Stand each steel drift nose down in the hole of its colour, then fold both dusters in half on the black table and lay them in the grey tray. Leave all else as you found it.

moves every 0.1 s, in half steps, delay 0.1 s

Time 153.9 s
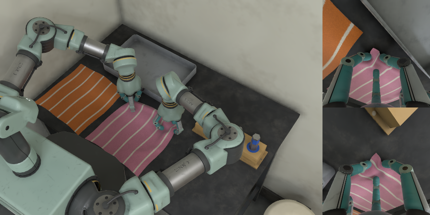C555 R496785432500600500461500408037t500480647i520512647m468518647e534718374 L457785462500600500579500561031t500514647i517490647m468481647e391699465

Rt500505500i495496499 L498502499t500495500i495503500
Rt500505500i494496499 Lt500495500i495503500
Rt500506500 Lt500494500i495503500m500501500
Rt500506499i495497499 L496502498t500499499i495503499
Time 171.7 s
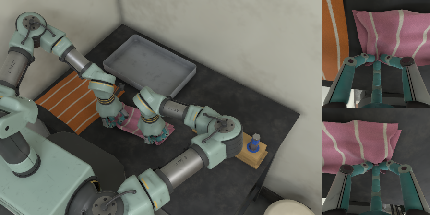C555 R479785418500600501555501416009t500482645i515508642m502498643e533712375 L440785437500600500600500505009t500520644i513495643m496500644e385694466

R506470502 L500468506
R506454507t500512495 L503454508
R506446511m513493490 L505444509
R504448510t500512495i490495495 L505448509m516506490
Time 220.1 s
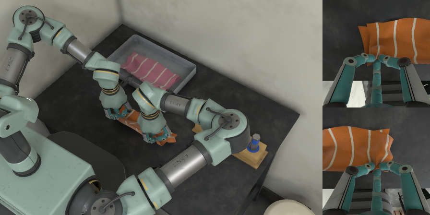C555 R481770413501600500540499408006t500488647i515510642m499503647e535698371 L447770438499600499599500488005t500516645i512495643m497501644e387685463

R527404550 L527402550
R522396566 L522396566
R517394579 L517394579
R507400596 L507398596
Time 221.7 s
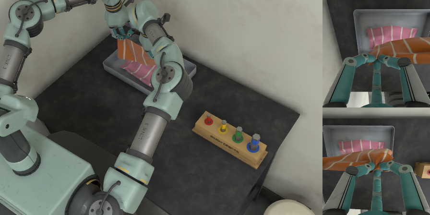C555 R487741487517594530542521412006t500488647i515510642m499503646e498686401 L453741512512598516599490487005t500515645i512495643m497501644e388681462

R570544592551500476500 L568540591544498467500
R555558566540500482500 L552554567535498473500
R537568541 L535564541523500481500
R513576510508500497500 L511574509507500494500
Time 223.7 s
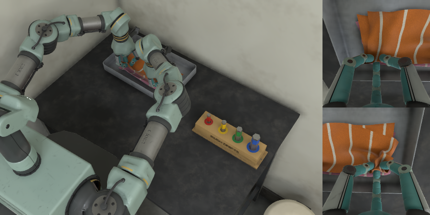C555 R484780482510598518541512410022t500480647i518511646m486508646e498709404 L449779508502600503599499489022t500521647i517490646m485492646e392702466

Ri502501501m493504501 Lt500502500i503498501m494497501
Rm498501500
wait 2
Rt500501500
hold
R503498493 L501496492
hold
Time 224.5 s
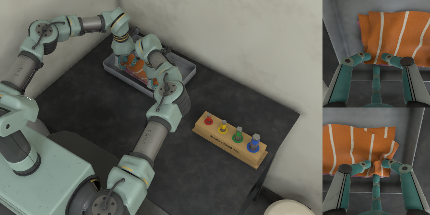C555 R484780482510598518541512410030t500477646i520512647m480511646e498709404 L449779507502600503599499489030t500523647i520489647m480489647e392702466

hold
hold
R500496496
hold
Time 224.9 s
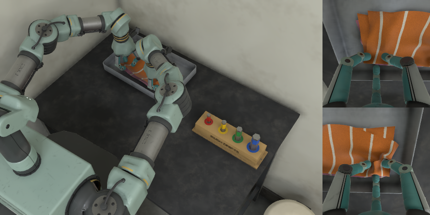C555 R484780482510598518541512410030t500477646i520512647m480511646e498709404 L449779507502600503599499489030t500523647i520489647m480489647e392702466

hold
R498490495
R500482494
R504472495503500499500
R513466501509500495500
R528466510518500492500
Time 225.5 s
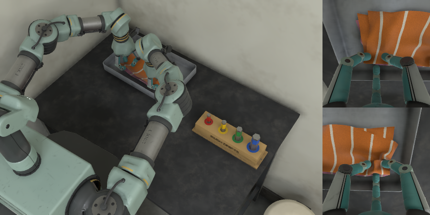C555 R484777482510598518541513410030t500477646i520512647m480511646e499706404 L449779507502600503599499489030t500523647i520489647m480489647e392702466

R545470521527498487500
R562482533535500484500
R570494540538500481500 L502498496
R565510536535500484500
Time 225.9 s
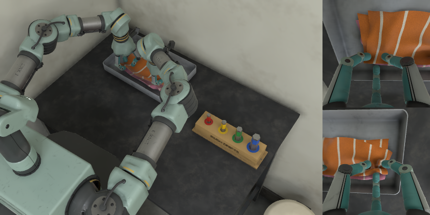C555 R493773487518592534542524413030t500477646i520512647m480511646e505705401 L449779507502600503599499489030t500523647i520489647m480489647e392702466

R551522528529500488500
R534530517518500492500
R517534507
R506528500505500498500
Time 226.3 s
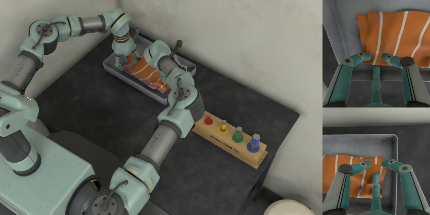C555 R500778491522587545544532416030t500477646i520512647m480511646e508710399 L449779507502600503599499489030t500523647i520489647m480489647e392702466

R503520499
hold
hold
R500500496
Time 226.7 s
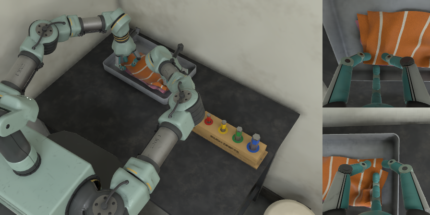C555 R500780492523586546544533416030t500477646i520512647m480511646e508712399 L449779507502600503599499489030t500523647i520489647m480489647e392702466

hold
hold
Rm500501501
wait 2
R501498498
R501498503
R501498507
R504496512
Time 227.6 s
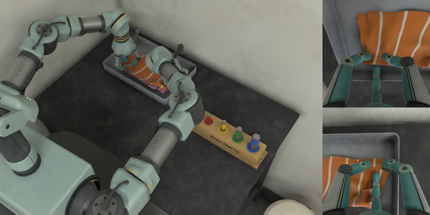C555 R500781492523586546544533416029t500477646i520512647m481511647e507712399 L449779507502600503599499489030t500523647i520489647m480489647e392702466

R506494518m499501501
R506492522
R505492524
R504492521
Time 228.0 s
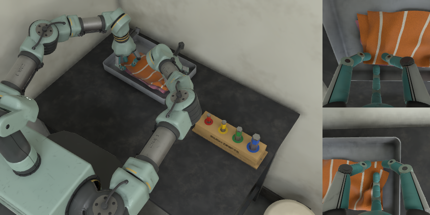C555 R501780495523586546544533416030t500477646i520512647m480512647e504713401 L449779507502600503599499489030t500523647i520489647m480489647e392702466

R506494518
R502496510m500500499
Rm500499499
hold
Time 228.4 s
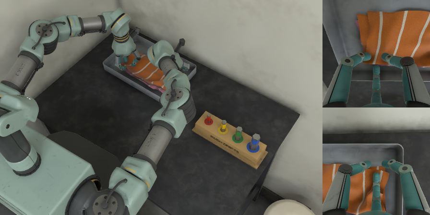C555 R502780498523586546544533416030t500477646i520512647m480512647e501714403 L449779507502600503599499489030t500523647i520489647m480489647e392702466

hold
R502496496
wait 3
R498488495 L498488495
R497478492 L497480492
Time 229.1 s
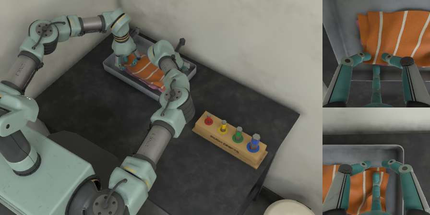C555 R501779498523586546544533416030t500477646i520512647m480511647e501714403 L449779507502600503599499489030t500523647i520489647m480489647e392702466

R495460487 L494462489
R493444480t500496500i503502500m497502500 L492448484t500504500i504498500m497498500
R496432464497500501500t500495500i504502500m496502500 L495436472t500505500
R502426444493500501500 L501430457
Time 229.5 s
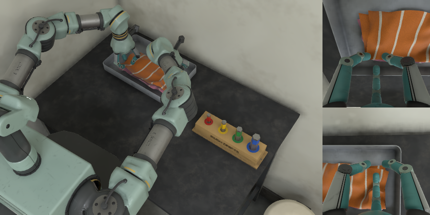C555 R501773496523586546544533416035t500474647i522513647m478513647e504709401 L448773505502600503599499489035t500526647i522487647m478488647e389697466

R511432418490500504500m498501500 L511436437
R519442393484498506500 L520444422497500501500
R524454371481498509500 L524456411
R522462355476498511500t500496500i504502500m497502500 L524464402t500504500i504498500m496498500e505462489
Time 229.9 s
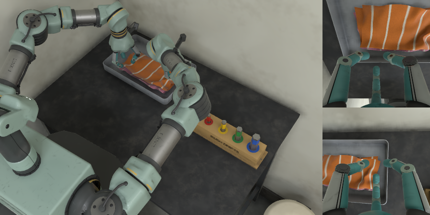C555 R503764483521589540544528415039t500472647i524514647m476513647e515698393 L451764495502600503599499489038t500528647i524487647m477487647e387689465

R515472346473500513500t500490500i509505500m491506500 L518472399t500510500i509495500m490494500
R505478342470500514500 L510476398497500501500i509495500
R497484342468500515500t500494500 L498484402
R488488341467500517500 L491488403
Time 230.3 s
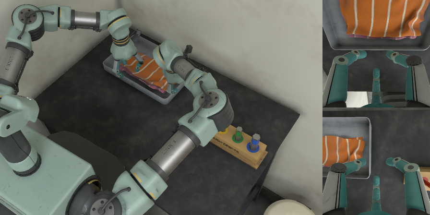C555 R504760456513596526543518411059t500463647i532518647m468519647e527691380 L453760478501600502599499489059t500537647i532481647m467481647e386684463

R483492343466500518500m499500500 L486492405497500501500
R481492344466502518500 L485492407
R480494355469502517500 L487494412497500501500
R483494369472502514500 L487494423497500501500
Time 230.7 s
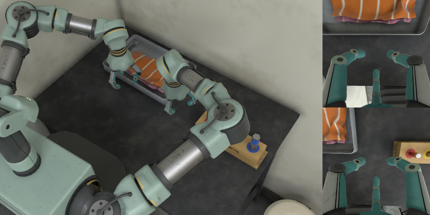C555 R502759432505599509541507409059t500462647i533519647m467519647e534688369 L451759464500600501599500489060t500538647i533481647m467481647e383681463

R486494399478502510500 L491494440
R490496426484502508500 L492494458
R492496458 L496496474
R496498479
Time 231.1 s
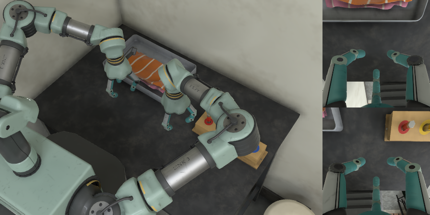C555 R500759421501600501540501408059t500462647i533519647m467519647e538687362 L450759458500600501599500489060t500538647i533481647m467481647e383680462

hold
R497498497497500501500 L497498497
hold
hold
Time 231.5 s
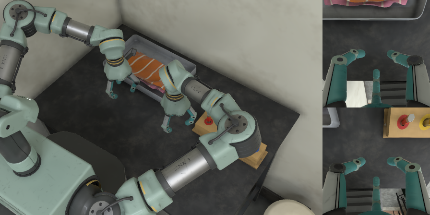C555 R500759420500600500540500408059t500462647i533519647m467519647e538687362 L450759457500600500599500489060t500538647i533481647m467481647e383680462

hold
L498498499
R497498501 L497500501
hold
L497500501
L497498501
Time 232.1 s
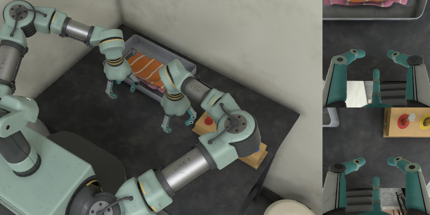C555 R500759420500600500540500408059t500462647i533519647m467519647e538687362 L450759458500600500599500489060t500538647i533481647m467481647e383680463

hold
hold
hold
hold
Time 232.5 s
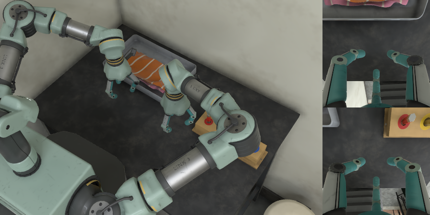C555 R500759420500600500540500408059t500462647i533519647m467519647e538687362 L450759458500600500599500489060t500538647i533481647m467481647e383680463

hold
hold
hold
hold
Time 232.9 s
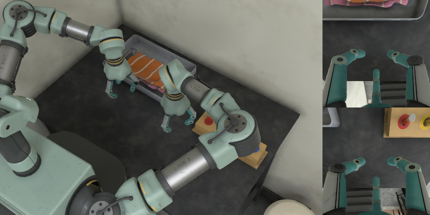C555 R500759420500600500540500408059t500462647i533519647m467519647e538687362 L450759458500600500599500489060t500538647i533481647m467481647e383680463

done
